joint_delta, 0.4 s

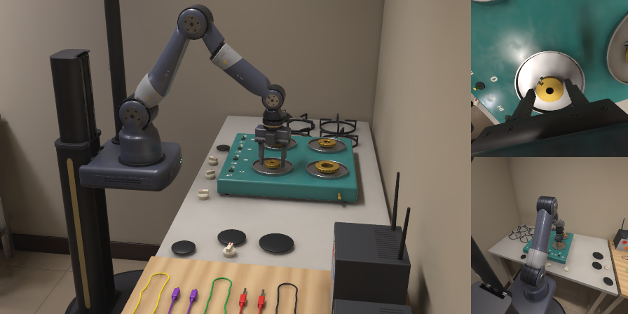R joints 2 39 88 0 52 -85, 517 -17 926, 0 0 -100, 99 -13 0, 61. Torso joints 522. Base. Camera 650 -1717 1650, -14 91 -38, 99 15 0

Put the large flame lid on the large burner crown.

R568464501499534493534
